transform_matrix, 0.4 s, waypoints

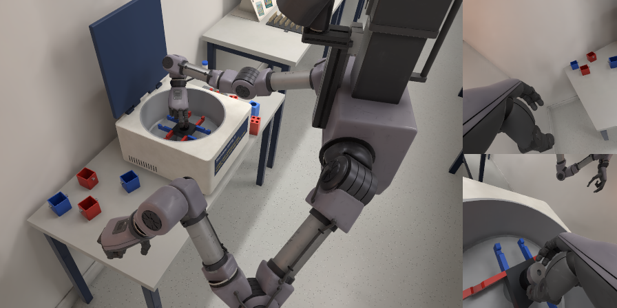R 596 -328 171, 0 0 -100, -28 96 0, 46, tips 15 16 124, 23 78 125, 5 77 126, -11 40 66, -27 38 59. L 505 401 399, 0 0 -100, -100 0 0, 55, tips 15 -12 124, 24 -82 125, 5 -82 125, -11 -40 66, -27 -37 59. Base. Camera 213 812 1183, 11 -69 -71, -98 -19 4
right matrix: -0.960 -0.280 0.004 0.596 -0.280 0.960 0.000 -0.328 -0.004 -0.001 -1.000 0.171; gripper: 0.046; thumb: 0.015 0.016 0.124; index: 0.023 0.078 0.125; middle: 0.005 0.077 0.126; ring: -0.011 0.040 0.066; little: -0.027 0.038 0.059
left matrix: 0.003 -1.000 -0.003 0.505 -1.000 -0.003 0.001 0.401 -0.001 0.003 -1.000 0.399; gripper: 0.055; thumb: 0.015 -0.012 0.124; index: 0.024 -0.082 0.125; middle: 0.005 -0.082 0.125; ring: -0.011 -0.040 0.066; little: -0.027 -0.037 0.059
base: 0.000 0.000 0.000

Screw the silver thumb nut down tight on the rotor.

right matrix: -0.962 -0.271 0.004 0.596 -0.271 0.963 0.000 -0.328 -0.004 -0.001 -1.000 0.171; gripper: 0.036; thumb: 0.015 0.021 0.124; index: 0.023 0.073 0.125; middle: 0.005 0.071 0.126; ring: -0.012 0.040 0.065
left thumb: 0.014 -0.012 0.124
